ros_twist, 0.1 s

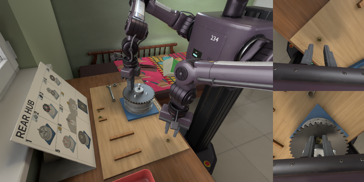R 455 -85 134, -2 2 -100, -67 -74 0, 18. L 370 187 73, 0 0 -100, 69 -72 0, 24. Base. Camera 633 459 552, -28 -74 -61, -94 34 2

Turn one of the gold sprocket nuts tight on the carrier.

right_twist: {linear: {x: 0.008, y: 0.006, z: 0.001}, angular: {x: -0.04, y: -0.07, z: 1.75}}
right_gripper: {position: 0.018}
left_twist: {linear: {x: 0.003, y: -0.001, z: -0.001}, angular: {x: 0.00, y: 0.00, z: 0.00}}
left_gripper: {position: 0.024}
cmd_vel: {linear: {x: 0.000, y: 0.000}, angular: {z: 0.00}}
